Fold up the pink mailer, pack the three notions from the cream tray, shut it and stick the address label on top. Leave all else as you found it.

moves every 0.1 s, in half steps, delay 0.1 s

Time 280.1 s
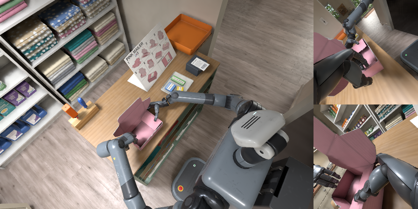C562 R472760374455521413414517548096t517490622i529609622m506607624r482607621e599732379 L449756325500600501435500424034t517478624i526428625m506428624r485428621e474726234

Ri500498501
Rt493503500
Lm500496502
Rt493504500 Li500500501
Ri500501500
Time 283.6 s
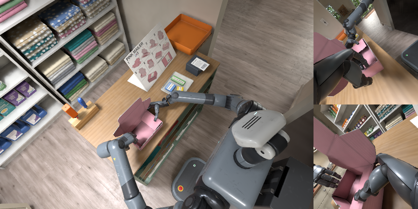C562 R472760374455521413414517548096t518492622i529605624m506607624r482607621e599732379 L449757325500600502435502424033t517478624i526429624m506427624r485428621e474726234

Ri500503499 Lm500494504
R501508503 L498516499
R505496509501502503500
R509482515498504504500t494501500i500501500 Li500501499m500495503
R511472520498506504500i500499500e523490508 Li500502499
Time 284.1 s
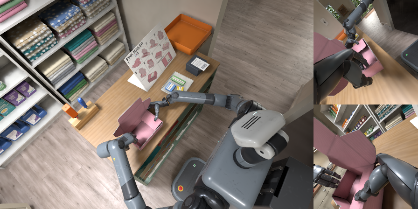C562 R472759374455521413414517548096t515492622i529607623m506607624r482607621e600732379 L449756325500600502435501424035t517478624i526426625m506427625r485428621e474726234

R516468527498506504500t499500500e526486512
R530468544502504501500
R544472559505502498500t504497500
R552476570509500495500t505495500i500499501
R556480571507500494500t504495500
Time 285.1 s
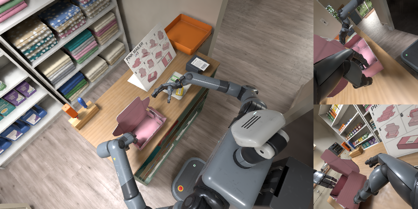C562 R494746400453529417416515553096t516487622i529605624m506607624r482607621e616721385 L449756325500600502435501424034t517478624i526428624m506428625r485428621e474726234

hold
hold
hold
R495504502
hold
R495504502
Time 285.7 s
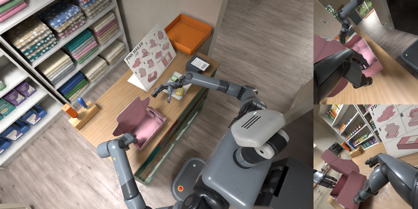C562 R493746400453529417416515553096t516487622i529605624m506607624r482607621e616721385 L449756325500600502435501424034t517478624i526428624m506428625r485428621e474726234

Lm500495502
hold
hold
hold
hold
hold
hold
hold
hold
hold
Lm500496503
hold
hold
hold
hold
hold
hold
hold
hold
hold
hold
hold
Lm500495503
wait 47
Lm500494503
hold
hold
hold
hold
hold
Lm500495503
hold
hold
hold
hold
hold
hold
hold
hold
hold
hold
hold
hold
hold
hold
hold
hold
hold
hold
hold
hold
hold
hold
hold
hold
hold
hold
hold
hold
hold
hold
hold
hold
hold
hold
hold
hold
hold
Lm500495502
hold
hold
hold
hold
hold
hold
Lm500496503
hold
hold
hold
hold
hold
Lm500495503
hold
hold
hold
Lm500495504
hold
hold
Lm500495503
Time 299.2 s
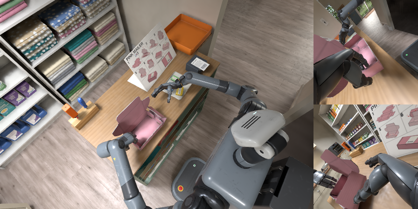C562 R493746400453529417416515553096t516487622i529605624m506607624r482607621e615721385 L449756325500600502435501424034t517478624i526428624m506428625r485428621e474726234

hold
hold
hold
Lm500494502
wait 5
R502500495515488507500t500506502i500498501m500497500r500497500
R508498488529474513500i499495501m500495500r500495500
R510496487535468516500m500495500
R508496488535468516500t500504501i500499500m500499500r500496500
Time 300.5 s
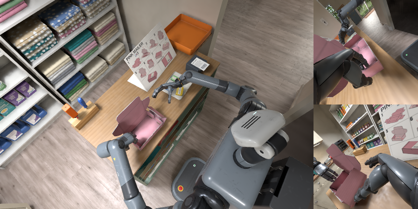C562 R495746398461538416410503544094t517492623i529601625m506604624r482603621e614722385 L449757325500600502435501424034t517478624i526428624m506428625r485428621e474726234

R508496488535468516500t500508502i500498501m500499501
R507496490535468516500t500501500i500499500m500499500r500498500e488490512
R507494490535468516500t500504501i500496501m500497500
R504492491535468514500t500507501i500494501m500496500 Lm500495502
R504494491535468514500t500497499i500502499m500499500
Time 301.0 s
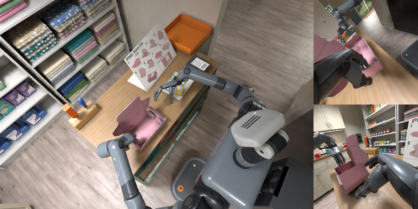C562 R499745395479563425403478509084t517498625i528597626m506600625r483600621e610720388 L449757325500600502435501424034t517478624i526428624m506428625r485428621e474726234

R504492491535468516500
R502490490535468516500 Lm500496503
R501490492535468516500
R500490489535470516500
R500488489535470516500
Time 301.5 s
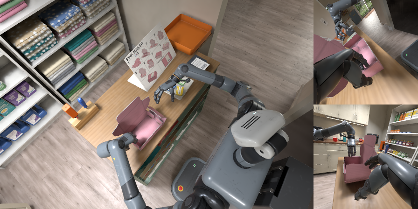C562 R500743392487583445410467472090t516494623i528600625m506600625r483600621e607718391 L449757325500600502435501424034t517478624i526428624m506428624r485428621e474726234

R500486491535468516500
R497484488535468516500
R494484484535468514500
R490484478534470513500
R472484459533472510500
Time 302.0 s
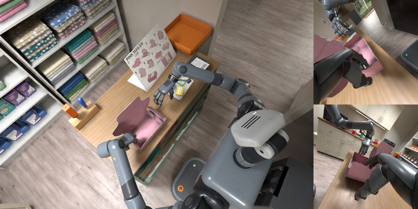C562 R500739390488594469426471440090t516493623i528600625m506600625r483600621e604716393 L449757325500600502435501424034t517478624i526428624m506428624r485428621e474726234

R453486439530476507500
R439492426522486501500
R431496420513496495500
R430500418510500493500 Lm500495503
R431502419507500494500
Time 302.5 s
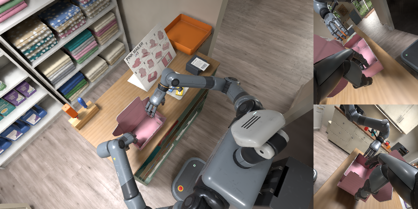C562 R484737371491599489436485425090t516493623i528600625m506600625r483600621e587715395 L449757325500600502435501424034t517478624i526428624m506428624r485428621e474726234

R434512422507500494500
R436526427507500494500 Lm500495503
R450550445
R466572463
R479586478500502500500
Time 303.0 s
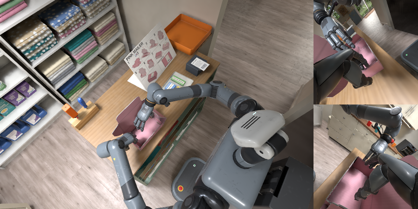C562 R471745355495600493435492424090t516493623i528600625m506600625r483600621e573716392 L449757325500600502435501424034t517478624i526428624m506428625r485428621e474726234

R483588484
R485584484
R485574484
R483562484
R483548484
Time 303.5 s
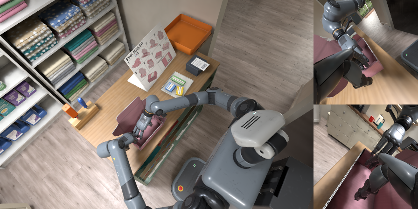C562 R467766350495600493435492425090t516493623i528600625m506600625r483600621e570723385 L449757325500600502435501424034t517478624i526428624m506428625r485428621e474726234

R486528487
R488510488
R487502490
R487502490
R486502487
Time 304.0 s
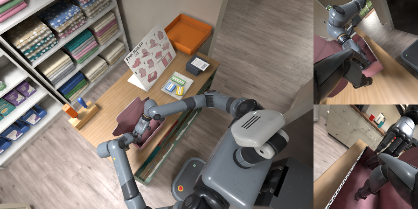C562 R463770346495600493435491425089t516493623i528600625m506597625r483600621e567725382 L449757325500600502435501424033t517478624i526428624m506429624r485428621e474726234

R484504486 Lm500493503
R483504484i500501500m500506499
R483506484m500508499
Rm500509499 Lm500488504
R492500490502498501500m500508499 Lm500488503
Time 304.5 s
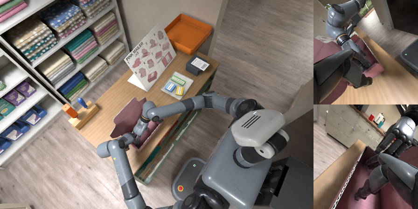C562 R461771344495600493434491425089t517492623i528599625m506597625r483600621e565725380 L448758324500600501435500424032t517478624i526428624m506432625r485428621e474726234

R497496492m500508499 Lm500488502
R499496493499498502500m500508498 Lm500487502
Rt500502501m500508498
Rt500502501 Lm500486501
Rm500508498
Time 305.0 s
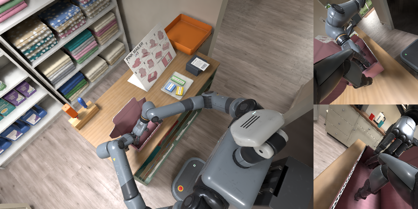C562 R461771344495600494434492425090t517493624i528600625m506599625r483600621e564725380 L448758324500600501435500424032t517478624i526428624m506431626r485428621e474726233

Rm500508497 Lm500485501
R497498492t500501500i500499500m500505498 Lm500485501
R497502492t500504501i500497501m500501499
R497506492t500509502i500495501m500498500 Lm500484501
R497512492t500508502
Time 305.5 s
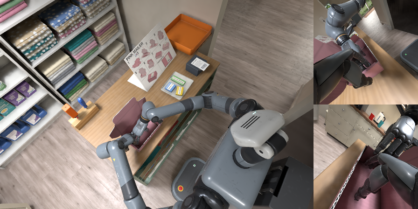C562 R461771344495600494434492425088t517493624i528597626m506597625r483600621e564725380 L448758324500600501435500424033t517478624i526428624m506429624r485428621e474726233

R497514492t500506501i500499500m500501500 L503504508
Rt500505501 L501494507m500487502
Rt500504501i500502500 L498486505m500488502
Ri500502500m500505499 L492482503500498500500
R501514494t500504501 L489480500500496500500m500494501
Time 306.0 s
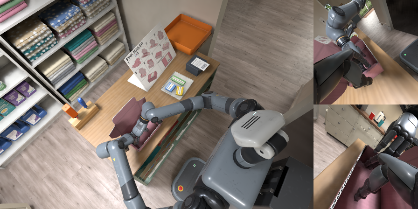C562 R460772344496600494434493425089t517491623i528597626m506596625r483600621e564725380 L448755323500600500435500424038t517478624i526428624m506420626r485428621e474725233

Ri500501499 L487484494500494500500m500497500
Rt500508502i500499500m500501500 L486488492500494500500m500502500
Rt500510502i500498500 Lm500509499
Rt500509502i500499500 Lm500510499
Rt500507502i500501500m500501500 Lm500508499
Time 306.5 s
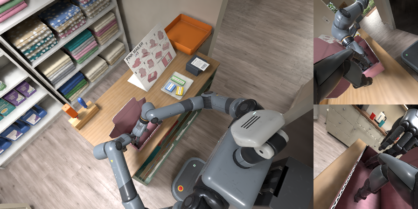C562 R460772343495600495435493425090t517490623i528597625m506597625r483600621e563725380 L446753322500600501437500422037t517478624i526428624m506422626r485428621e473724232

Rm500502500 Lm500504499
Rt500506502
hold
Rt500510502i500498500m500500499 L496500498
Rt500514503i500496501m500499500
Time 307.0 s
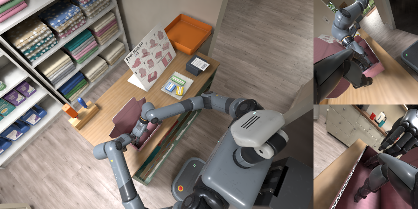C562 R460772343495600495435493425091t516490623i528598625m506598625r483600621e564725380 L446753322500600500437500422034t517478624i526428624m506428625r485428621e473724232

hold
Rt501512502
Rt501509502i500501500m500501500
Rt500501500i500504498r500503500
Rt500501500i501513496m500513498r499512497
Rt500501500i501513496r499512497
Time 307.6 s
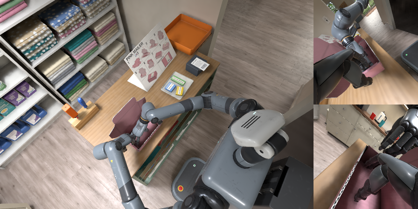C562 R460772343495600495435493424089t516491623i528596626m506597625r483601621e563725380 L446753322500600500437500422034t517478624i526428624m506428625r485428621e473724232

Ri501513496m500513498r499511497
Ri501510496m500514497r499509497
Ri501512494m500513497r499511495
Ri501512494m500513497r499512494
Ri501512494m500513496r499512494
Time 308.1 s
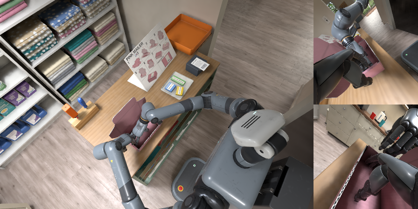C562 R460772344496600496435494425096t516491623i530611621m506608624r481614618e563725380 L446753322500600500437500422034t517478624i526428624m506428625r485428621e473724232

hold
Ri500500501m500506499r500500501
Ri500501500r500496503
Ri500502499m500501501r501495504
Rm500502500
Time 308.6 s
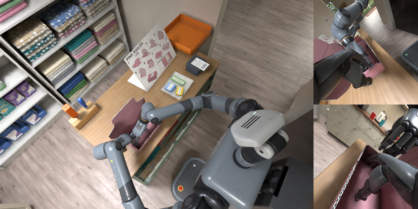C562 R460771343495600495435493425096t516491623i530617619m506616623r481619617e563725380 L446753322500600500437500422034t517478624i526428624m506428625r485428621e473724232

Ri501505497m500504500r500501500
Ri501507496m500506499r500502498 L497504497500498500500
L495510491
L493514490500498500500e509508495
L494516493
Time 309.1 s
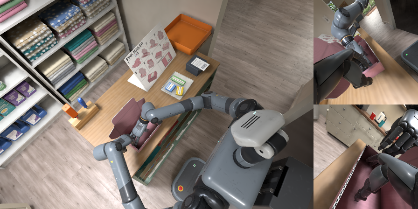C562 R460771343495600495435493425096t516492623i530617618m506618624r481619617e563725380 L446753321500600501438500422034t517478624i526428624m506428625r485428621e473725231

Ri500502499m500504498 L497518497
Ri500503498m500505496 L496520498
Ri500504498 L497516501
Ri501505497m500506496
Rm500510495
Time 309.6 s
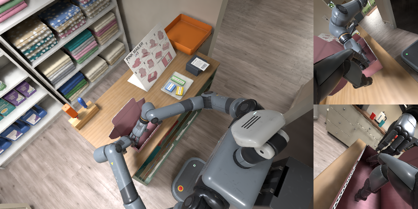C562 R460771343495600495435493425096t516492623i530617618m506617623r481619616e563725380 L445757320500600501439501421032t517478624i526430624m506428624r485428621e475726231

Rm500512495 Li500497501
hold
L499506502i500496502m500499501
Ri500501499m500503500 L501502503i500495501
Ri500503498 L502502505
Ri501505497m500503500 L502504505498500499500i501494501
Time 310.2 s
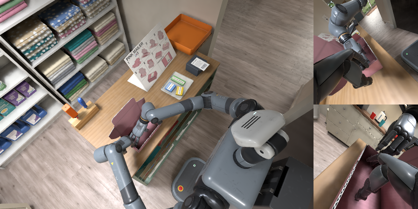C562 R460771343495600495435493425096t516492623i530617618m506618624r481619616e563725380 L445757320500600501439500421031t517478624i525431624m506429624r485428621e475726231

Ri501505497m500506498 Li501493501m500498501
Rm500509496 L502506505i501492501
Rm500509495 Li501491501
Lm500497501
Li501490502
Li501489502m500496501
Ri500501500m500502499
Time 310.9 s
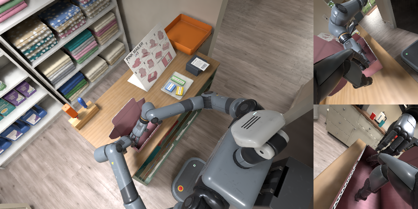C562 R460771343495600495435493425096t516492623i530618618m506619623r481619616e563725380 L445756320499600501439500421031t517478624i525431624m506429625r485428621e475726231

Ri500499501m500504498 L500502504i501488501m500496501
Rm500505497 L499494502i501487501
Ri500502499m500508495 L501492503
Ri500504498m500509495 Lm500501500
Ri501505497m500511494 L497502501i500505500m500502499
L496508500i499508499
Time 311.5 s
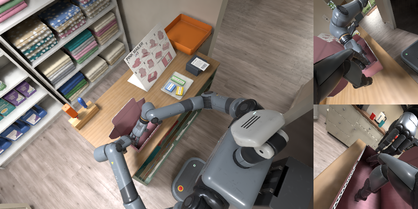C562 R460771343495600495435493425096t516492623i530618618m506618623r481619616e563725380 L446755320500600500439500421039t517478624i527419626m506426625r485428621e475726231

L497512501i499508499
L497512501m500501500
L498510499i500503500
L496510498i500503500
Li500503500
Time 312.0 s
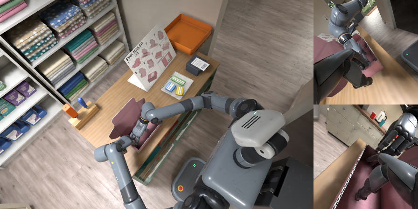C562 R461771344496600496435494425096t516493623i530618618m506619622r481619616e563725380 L446756321500600501439501421034t517478624i526426625m506429624r485428621e475726231

Li500503500
Li500504500m500499501
L496514498
L495518498m500498501
L495524498i500504500
L495530498m500497501
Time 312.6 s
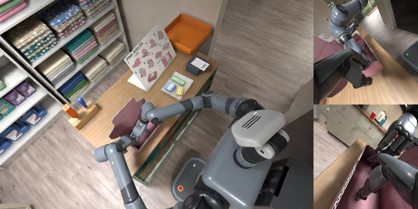C562 R461771344496600496434494425096t515493623i530619618m506619622r481619616e563725380 L446756321500600502438501421033t517478624i526427625m506430624r485428621e475726231

L493534497
L494538495i500504500m500495502
L492540494
Lm500494503
L492532494i500503500m500493503
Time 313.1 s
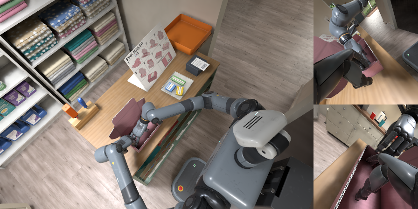C562 R461771343495600496434493425096t515493623i530619617m506620622r481619616e563725380 L446757321500600503438503421032t517478624i526429624m506431623r485428621e475726231

L492520494m500492503
L492514494m500492504
Li500503500m500492504
Lm500492503
Lm500492503
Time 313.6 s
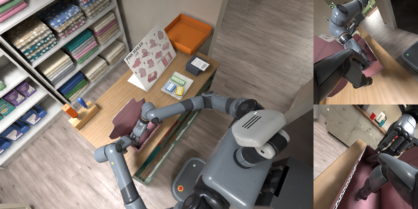C562 R461771343495600495435493424096t515493623i530619617m506620622r481619616e563725380 L446757321500600502439502421033t517478624i526427625m506429624r485428621e475726231

Rt501499500i500497502m500497502r501495502 Lm500492503
R498508499t502507500i498482507m500481503r502482505 Li500505499
R501498503t502512500i498477507m500476502r502477505 Lm500491503
R504478511i498481504m500480501
R510458518t501512500i499489500m500489500r501487500
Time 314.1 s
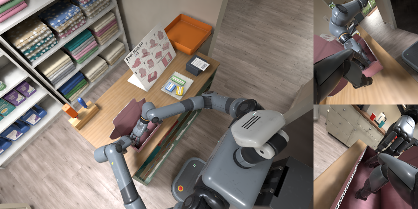C562 R461770343495600494435492424083t516500623i528599625m506600624r483600621e564725380 L446756321500600502439502421034t517478624i526427625m506429624r485428621e475726231

R513440525t500508500i499491499m500490500r501489500 Li499506499
R512430527498498499500t500507500i499488500m500488500r501489500 Lm500491503
R508420530498496499500t500508500i499487500m500488500r501488500
R506414531498496499500t500504500i499493500m500488500r501489500 Li499507499m500490503
R510416537497496501500t500503500i500495500m500495500r500495500
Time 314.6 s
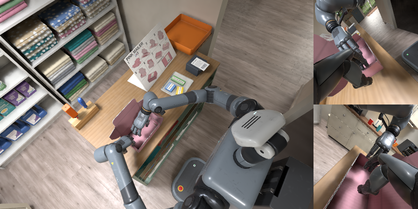C562 R465752350494600493436491423053t517513623i527582625m506583624r484583621e567720386 L446756321500600502439502421034t517478624i526427625m506429624r485428621e475726231

R520428548495494502500t500502500i500496500m500496500r500497500
R534450566492496503500t500506500i500495500m500499500
R547476576491498505500t501518498i499490499m500495499 Li499508499
R553496581489500506500t500502500i500499500m500499500r500499500 Lm500489504
R557504583489500506500t500496500i500502500
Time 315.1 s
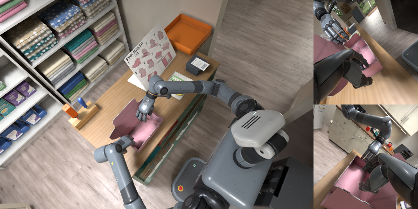C562 R475737365490599488440484422034t517524623i526573624m506576624r485578621e575715393 L446756321500600502439502421034t517478624i526427625m506429624r485428621e475726231

R555514582489500506500t499491501 Li499509498
R553524577489500506500
R545538566489500506500
R534548555491500505500 Lm500488503
R522540538494500504500 Lm500487503
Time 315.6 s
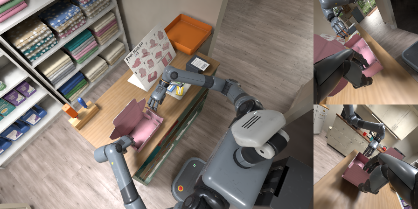C562 R489743384482596478441471424044t517517624i526577624m506577624r485578621e592717394 L446756321500600502439502421033t517478624i526428625m506429624r485428621e475726231

R508520517
hold
Li499509498m500487504
Lm500486504
R488514488503500497500
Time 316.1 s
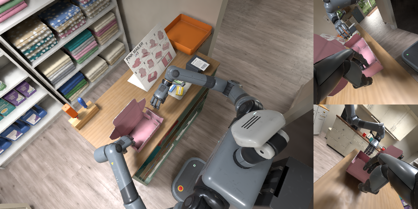C562 R492746388481595476442469425044t517517624i526577624m506577624r485578621e595718393 L446756321500600502439502421033t517478624i526427625m506429624r485428621e475726231

R477534468508500493500
R465530451509502491500 Li499509498
R457506445507502494500e471500500
R455496445509500495500 Lm500486503
R456500447512500492500
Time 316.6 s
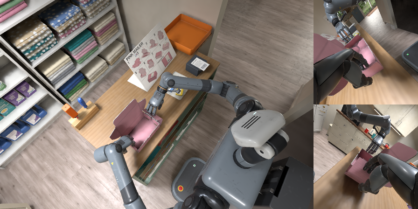C562 R484750377486597482439477424044t517517624i526577624m506577624r485577621e590719392 L446756321500600502439502421033t517478624i526428625m506429624r485428621e475726231

R459510451516500490500 Lm500485503
R464522458519500487500
R474534471519500487500
R483542484517500488500
R491546491514500489500
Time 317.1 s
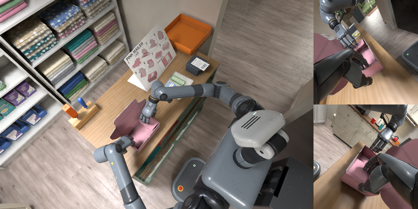C562 R476755367498600497438496422044t517517624i526577624m506577624r485577621e578718392 L446756321500600502439502421034t517478624i526427625m506428624r485428621e475726231

R494548495511500490500 Li499510498
R496536498508500493500
R497518501
R497506503502500501500m500500501 Lm500485504
hold
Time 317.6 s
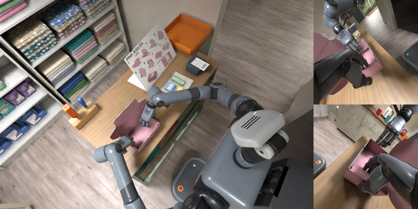C562 R476763366504600504438505422044t517517624i526577624m506577624r485577621e574719390 L446756321500600502439502421034t517478624i526427625m506428624r485428621e475726231

Rt500502500m500501501r500499500
R497506501t500506500i500496500r500495500 Li499511499
R496512500501500498500t500505500
R496516500t500505500i500499500m500500499r500495500 Li499511498
R495516502502500496500t501506499i500498500m500497499
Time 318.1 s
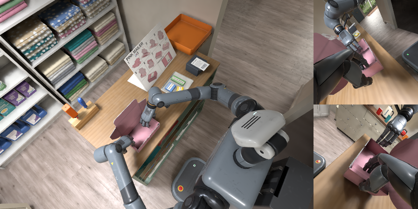C562 R476764366504600505438506422041t517519624i526574624m506579625r485573621e574719390 L446756321500600502439502421034t517478624i526428625m506427625r485428621e475726231

R495516502 Lm500486503
R497512503500500500500t500507499i500497500m500496500r500499500
R498510504t500507499i500497500r500499500
R500510504t500509499i500496500m500497500
R499510506t501509498i500495499m500497499r500498500
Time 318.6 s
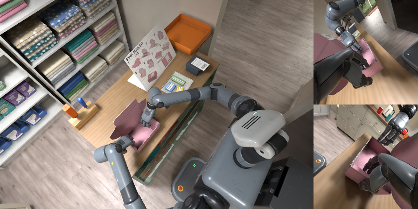C562 R476766367504600505438506422033t517524623i526572624m506574624r485571621e574719390 L446756321500600502439502421033t517478624i526428625m506428625r485428621e475726231

R499508506497500501500t501510498i500495499m500497499 Li499510497
R500506504497500503500t501510498i500494499m500497499
R500506504493502506500i500494499m500497500r500498500
R500504504490502508500t500508499i500493499m500497500
R500504504487500509500t500509498i499492499m500497500r500498499
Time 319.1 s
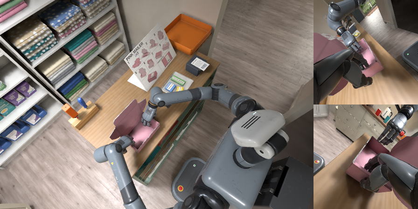C562 R477767368500600500437500422024t517529622i526569624m506570624r485569621e577721390 L445756321500600502439502421033t517478624i526429624m506428624r485428621e475726231

R500504504488500508500t501511497i499492498m500496499r500497499 Li499509498
R500504504488500508500t501511497i499492498
R498504504488500508500t501512497i499490497m500496499
R498502504488500508500t501513497m500496499
R498502504490500508500i499489497m500495499 Lm500485504
